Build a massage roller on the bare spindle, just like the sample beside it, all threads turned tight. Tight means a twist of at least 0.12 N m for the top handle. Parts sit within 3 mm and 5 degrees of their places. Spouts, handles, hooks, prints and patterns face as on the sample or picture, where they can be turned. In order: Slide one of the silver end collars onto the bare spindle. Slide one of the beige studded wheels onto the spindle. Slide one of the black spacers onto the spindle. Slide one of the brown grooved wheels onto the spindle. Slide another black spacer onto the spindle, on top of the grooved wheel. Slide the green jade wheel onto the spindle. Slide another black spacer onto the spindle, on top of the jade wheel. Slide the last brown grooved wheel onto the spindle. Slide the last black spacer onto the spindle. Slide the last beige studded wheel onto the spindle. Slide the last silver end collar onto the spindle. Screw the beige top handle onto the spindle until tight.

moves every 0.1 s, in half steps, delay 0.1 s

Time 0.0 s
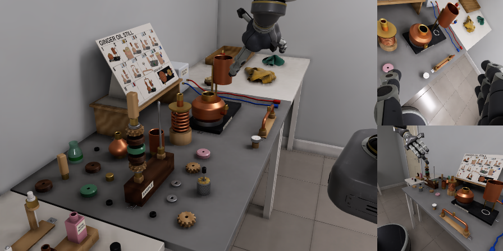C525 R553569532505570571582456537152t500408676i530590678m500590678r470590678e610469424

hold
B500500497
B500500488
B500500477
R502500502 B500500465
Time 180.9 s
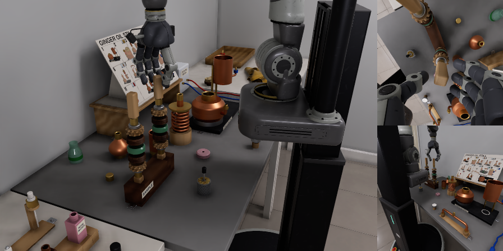C525 R475579508501600500427500569046t500465676i530534678m500534678r470533678e564468508

R500502502498404500500
R500500502498404500500
R500500502500404500500
R500500502500404500500
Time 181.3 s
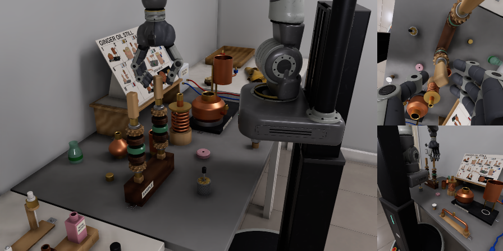C525 R475579508501600500400501501046t500465676i530534678m500534678r470533678e564468508

R500500502500404500500
R498500502500404500500
R498500500500404500500
R498500500500404500500
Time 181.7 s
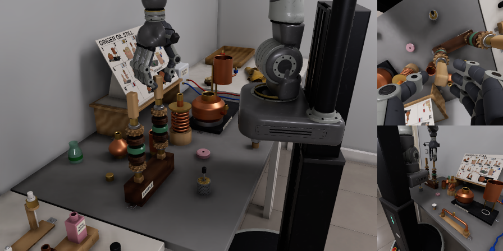C525 R474579509500600501420501440046t500465676i530534678m500534678r470533678e564468509

R500500500500404500500m500499500r500499500
R500500502500404500500t500504499i500498500m500497499r500497499
R498500502500404500500t500504500i500496500m500495500r500495500
R498500500500404500500t500504500i500495500m500495500
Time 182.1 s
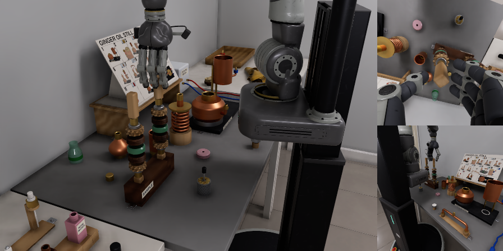C525 R474579509500600501492501400043t500466675i530533678m500532678r470532678e564468509

R498500498500410500500t500501500i500499500m500499500r500499500
R500498500500442500500t500507499i500497500m500496499r500496499
Rt500501500i500499500m500498500r500499500
R500500500500498500500t500506498i500497499m500496499r500496499
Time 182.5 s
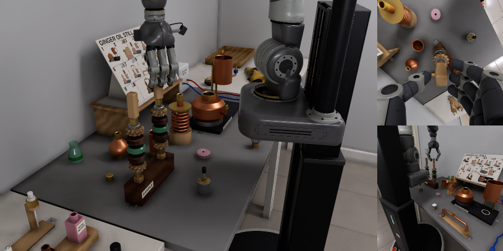C525 R474579508500600501544501410036t500469675i530530678m500529678r470528678e564468509

Rt500501500i500499500m500499500r500499500
Rt500508498i500496499m500496499r500496499
Rt500503502i500495501m500495501r500495501
Rt500508502i500490501m500491501r500491501
Rt500500501i500499500m500499500r500499500
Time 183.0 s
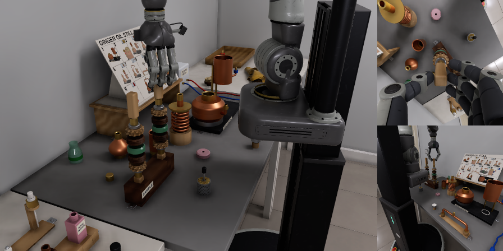C525 R474579508500600501545501410024t500476675i530524678m500523678r470523678e564468509

Rt500509496i500497498m500496498r500497498
Rt500517491i500494496m500491495r500494496
Rt500520491i500492497m500488496r500492497
R500498500500504500500t500519492i500492498m500484495r500491498
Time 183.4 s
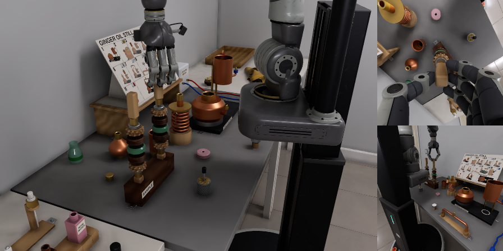C525 R474579508500600501544501410020t500481674i530518675m500524678r470516675e564468509

R500498500500538500500m500482495
R500498500500576500500t500516493i500496499m500480494r500496499
R502498502502594500500i500497500m500479494
R502498500502596500500t500517493r500498500
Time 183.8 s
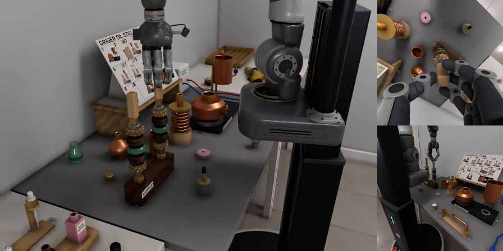C525 R474579508500600500516500401019t500483673i530512674m500525678r470510674e563468509

R502498500502596500500m500478493
R502500500500598500500
R502500500500598500500t500516493i500499500
R502500498502596500500t500514494
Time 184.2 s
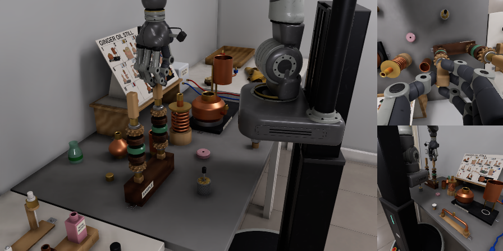C525 R474579509500600500437500423019t500483674i530510674m500526678r470508674e564468509

R502500498502596498500t500513495i500501501m500479494r500501501
R502500500500596498500t500512496
R500500500500596500500t500511496i500502501m500480495r500502501
R500500498500598500500t500511496m500482495
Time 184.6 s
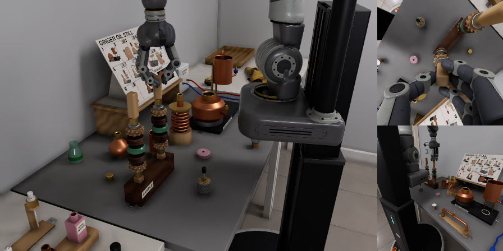C525 R475579508501600500401501486019t500482675i530510675m500525679r470509675e564468508

R500500498500598500500t500510496i500502501m500485496r500502501
R500502498500596498500t500509497i500503501r500502501
R500502498500596498500t500508497m500484495r500502500
R498502500500596500500t500507497r500502500
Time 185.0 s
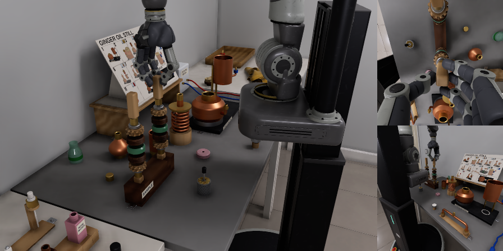C525 R475579508501600500418501558020t500482675i530512676m500525679r470511676e564468508

R498502500500596500500
R500502500500596500500t500508497
R500502500500598500500t500510496m500484495
R500502500500598500500t500511496i500499500r500499500
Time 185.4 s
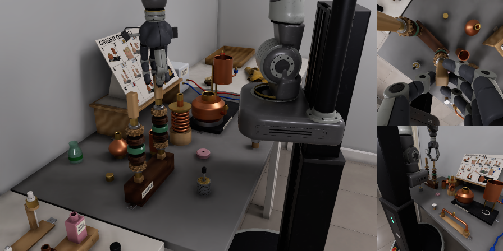C525 R474579508500600499479501598020t500481675i530513676m500524679r470512676e564468508

R498502500500596498500m500483495e497500508
R498502500500594498500
R498502500500598500500
R500502502500596500500
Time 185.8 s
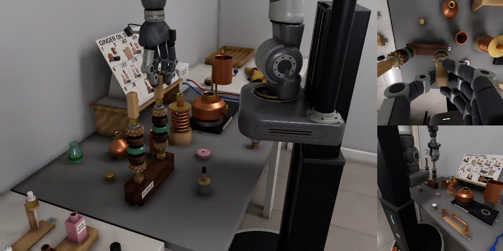C525 R474579508500600499551501586020t500481675i530513676m500524679r470511676e563469508

R500502500500592500500
R500502502500570500500t500505498m500492498
R500502500500532500500t500501500m500499500
R500502500500508500500t500498500i500502500m500501500r500502500
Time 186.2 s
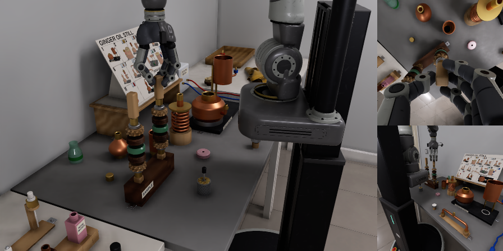C525 R474579508499600499590501544020t500481675i530513676m500524679r470511676e564469508

Rt500497500i500503500m500503500r500503500
Rt500496500i500505500m500503500r500505500
Rt500492500i500510501m500507499r500511501
Rt500492500i500511501m500504499r500512502
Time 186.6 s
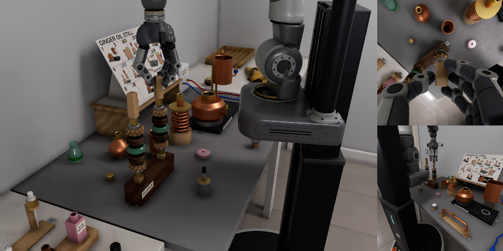C525 R474580508500600499591501542027t500477675i530516676m500528679r470515676e563469508

Ri500509501m500500499r500510502
Rt500496500i500506501r500506501
Rr500504501
hold
Rm500499500
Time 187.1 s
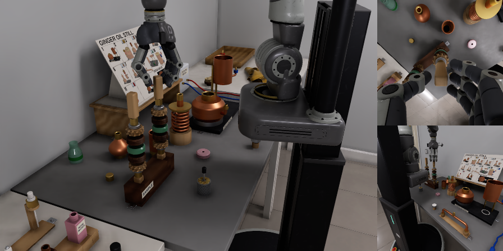C525 R474580508499600499590501543037t500470676i530528678m500529678r470528678e564469508

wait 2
R500498500500458500500t500497500i500503500m500502500r500503500
R502498498500418500500t500496500i500504500m500503500r500504500
R502500498500406500500t500495500i500505500m500504500r500505500
R502502500500404500500t500497500m500503500
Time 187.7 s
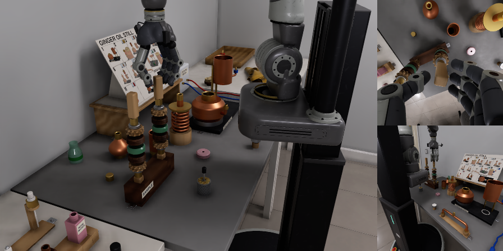C525 R474579508500600499573501569040t500467676i530530678m500530678r470530678e564469508

R502500500500404500500
R502500500500404500500
R502500500498404500500
R502500500498404500500
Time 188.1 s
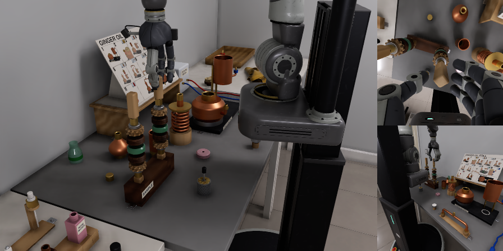C525 R474579508500600500516500599045t500465676i530533678m500533678r470534678e564469508

R502500502500404500500
R502500502500404500500
R500500502500404500500
R500500502500404500500
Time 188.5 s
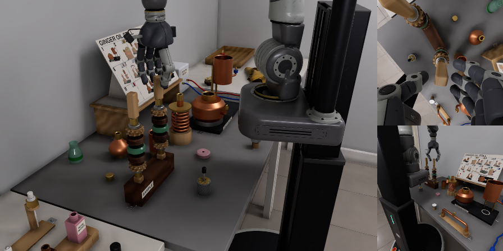C525 R475580508501600500437501578045t500465676i530533678m500533678r470534678e564469509

R500500500500404500500
R500498500500404500500
R500500502500404500500
R499500504498404500500
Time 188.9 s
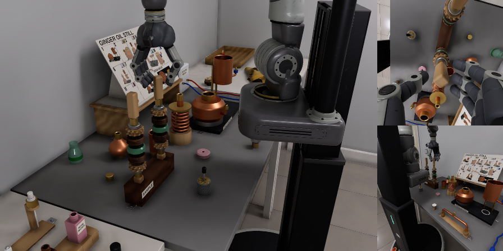C525 R475579508501600501401501514045t500465676i530533678m500533678r470534678e564469509

R500500502498404500500
R500500502500404500500
R500500500500404500500
R498500500500404500500
